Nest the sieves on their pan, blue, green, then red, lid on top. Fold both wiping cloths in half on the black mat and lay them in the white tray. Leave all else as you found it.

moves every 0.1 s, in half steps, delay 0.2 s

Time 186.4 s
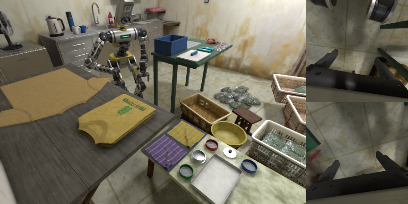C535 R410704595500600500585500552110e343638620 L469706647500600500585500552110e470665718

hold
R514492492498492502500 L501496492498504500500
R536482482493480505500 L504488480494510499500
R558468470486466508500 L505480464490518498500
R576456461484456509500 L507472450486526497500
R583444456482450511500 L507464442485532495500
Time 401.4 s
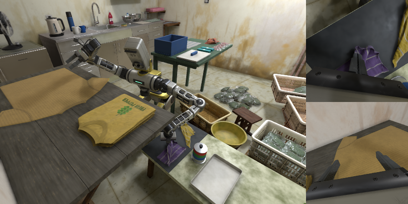C535 R360594494425546453446499584110e371610571 L524740460505596528600495498002e578669484

L533488496504534491500
L534492494506534491500
L535496496506536491500
L535502496508536491500
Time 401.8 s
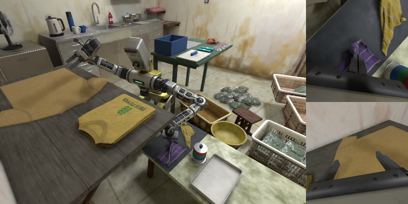C535 R360594494425546453446499584110e371610571 L530737460517594528596490475002e578665483

L535506496508534489500
L533512496508532489500
L535518496510532492500
L538524495510530492500
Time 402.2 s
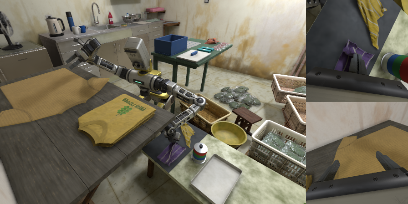C535 R360594494425546453446499584110e371610571 L539736458532591526584486447002e578666483

L536532494505524493500
L529538495503514496500
L523540496
L519536497500502500500
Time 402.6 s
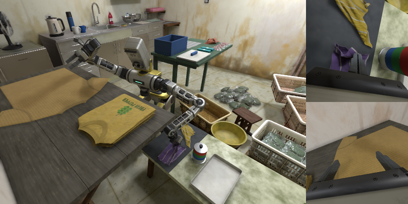C535 R360594494425546453446499584110e371610571 L545741457542587524571485431002e578668483

L510522500
L504506499
hold
hold
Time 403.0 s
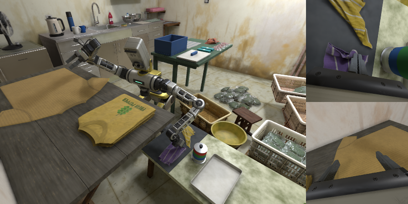C535 R360594494425546453446499584110e371610571 L550749457544587523568485428002e578670484

L500500500500500500514
hold
hold
hold
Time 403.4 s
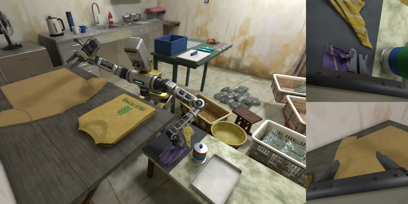C535 R360594494425546453446499584110e371610571 L550749457544587523568485428004e578670484

L500500500498500498510
L505498493489500492500
L513496484481500482508
L522494478471500472500
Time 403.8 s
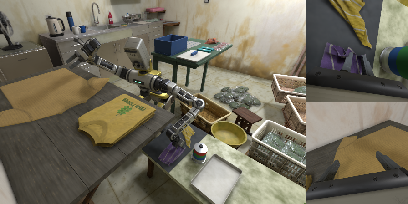C535 R360594494425546453446499584110e371610571 L551749457545586522568483428026e578670484

L525488474464500465504
L520468477469500472500
L506452487481500484488
L474454507498504510500
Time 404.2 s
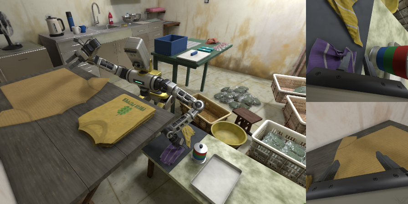C535 R360594494425546453446499584110e371610571 L555747452560579506562458434038e577673484

L440470528512506533472
L422484538520508546500
L417498540522508549500
L438514529516506535500
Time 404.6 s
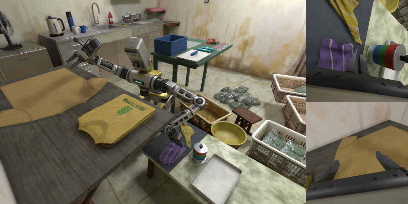C535 R360594494425546453446499584110e371610571 L547738454553585502564462433009e578666483

L465524516510502522500
L486522508
L495514503501500504503
L498506502500500502503
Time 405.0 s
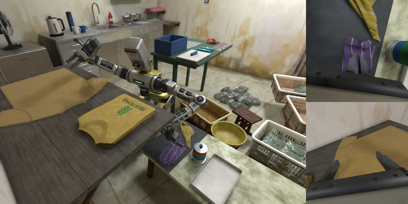C535 R360594494425546453446499584110e371610571 L536741460532594510568484428009e579662483

L500502500500500500495
hold
hold
hold
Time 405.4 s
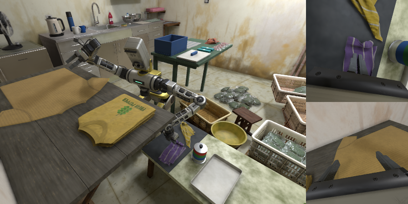C535 R360594494425546453446499584110e371610571 L536742460532594510568485428004e579663483

hold
L508508514501500494500
L515516527504498489500
L518522534505498487500
L515524529505498487500
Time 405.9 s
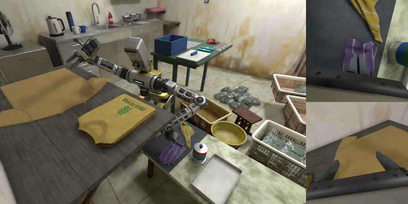C535 R360594494425546453446499584110e371610571 L537743462534593511568483428004e579663483

L514524515
L513520498
L517510485
L524504478
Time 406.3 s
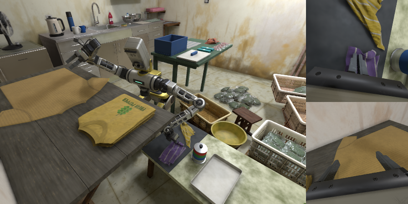C535 R360594494425546453446499584110e371610571 L540748466541590513567480429004e579669484

L527500474
L527498474
L527498474
L529500475
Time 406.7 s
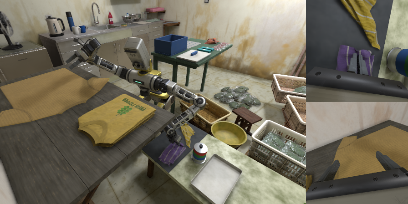C535 R360594494425546453446499584110e371610571 L545749462541590514567480429004e579666484

L529500475
L527500476
L527500476
L527496476
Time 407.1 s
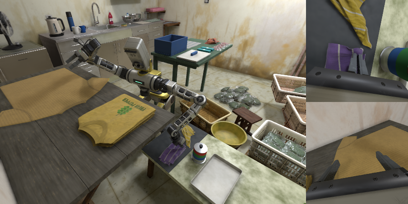C535 R360594494425546453446499584110e371610571 L552749456541590514567481429004e580661483

L519478483
L510460492
L503454496
L500460500
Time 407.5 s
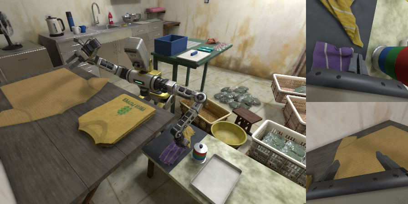C535 R360594494425546453446499584110e371610571 L556746452541590514567480429004e580657483

L500476502
L500492500
hold
hold
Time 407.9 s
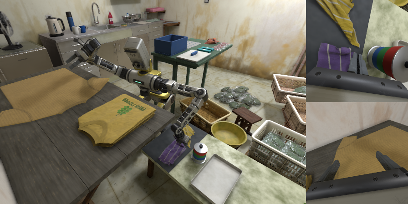C535 R360594494425546453446499584110e371610571 L557739452541590514567480429004e579647482

L500500500
Le505508505
hold
Le507514507
hold
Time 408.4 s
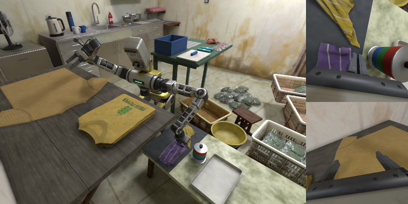C535 R360594494425546453446499584110e371610571 L557739452541590513567480429004e579647483

hold
Le504508503
hold
hold
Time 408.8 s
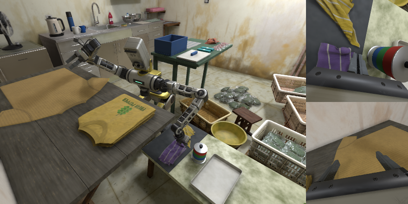C535 R360594494425546453446499584110e371610571 L557739452541590514567480429004e580649484

Le506510503
hold
hold
hold
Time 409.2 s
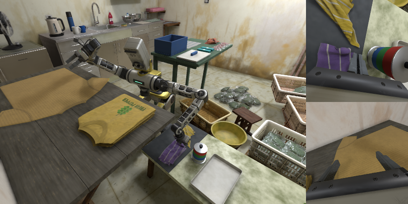C535 R360594494425546453446499584110e371610571 L557739452541590514567480429004e581651484

Le504508503
hold
hold
hold
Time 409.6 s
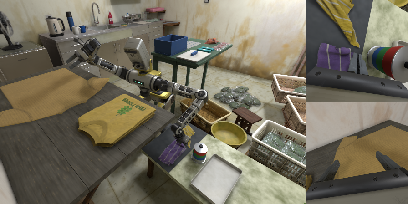C535 R360594494425546453446499584110e372610571 L557739452541590514567480429004e581652485

Le502508502
hold
hold
hold
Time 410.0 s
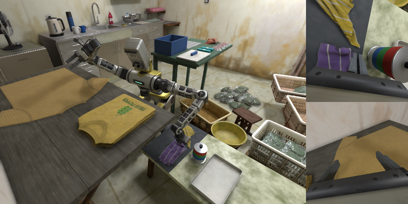C535 R360594494425546453446499584110e372610571 L557739452541590514567480429004e582653485

Le503508505
hold
hold
hold
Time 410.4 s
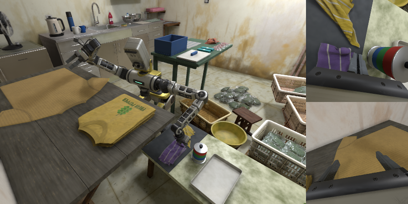C535 R360594494425546453446499584110e372610571 L557739452541590514567480429004e582654486

Le503510505
hold
hold
Le499510506
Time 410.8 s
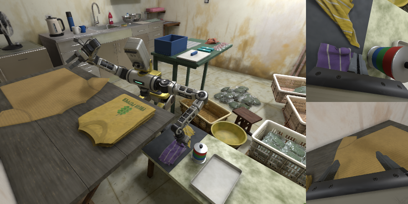C535 R360594494425546453446499584110e372610571 L557739452541590513567480429004e582655486

hold
Le501516508
hold
hold
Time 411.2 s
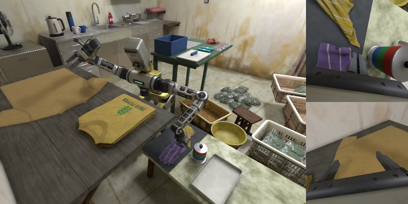C535 R360594494425546453446499584110e372610571 L557739452541590514567480429004e583657487

hold
hold
hold
R500496500e500494500 L500496500e500498500
R500484500e500482500 L500484500e500486500
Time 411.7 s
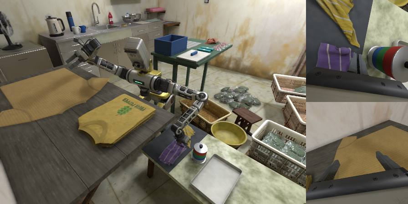C535 R360594494425546453446499584110e371610571 L557739452541590514567480429004e583658488

R502468500e500468500 L500470500e500470500
R502456500e500458500 L500456500e502462502
R500448500e502452498 L500448500e503460505
R500446500e504452499 L500446500e501458504
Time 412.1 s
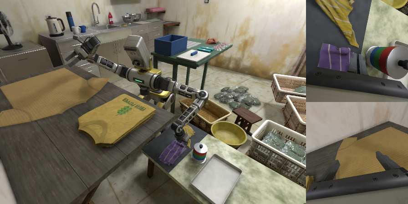C535 R360590494425546453446499584110e372606571 L557735452541590514567480429004e583655488

R500454500e502456500 L500454500e500458500
R500462500e498460502 L500462500e498458498
R500460500e498458500 L500458500e498458498
R500456500e500456500 L500456500e500456500
